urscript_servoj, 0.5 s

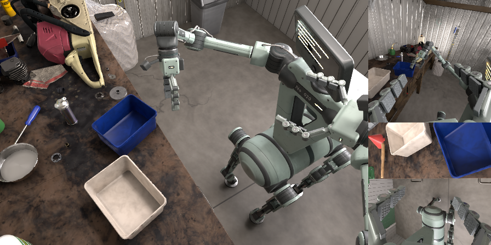R joints 87 51 -47 92 -77 103 62, 569 -213 169, 21 46 -86, -22 -84 -50, 116. L joints 82 44 -14 116 -67 75 34, 395 78 403, 26 -95 -18, -87 -31 39, 116. Torso joints 275. Camera 825 297 880, -29 -49 -82, -86 51 1
servoj([1.5251, 0.8904, -0.8197, 1.6088, -1.3504, 1.7926, 1.0908]) # right
rq_move(0) # right
servoj([1.4347, 0.7644, -0.2358, 2.0229, -1.1634, 1.3110, 0.5851]) # left
rq_move(0) # left
set_torso([0.275])

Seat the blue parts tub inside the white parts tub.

servoj([1.8192, 0.7807, -1.2849, 1.5649, -1.4417, 1.8102, 1.4071]) # right
servoj([1.4411, 0.7627, -0.2383, 2.0182, -1.1630, 1.3126, 0.5857]) # left
set_torso([0.273])
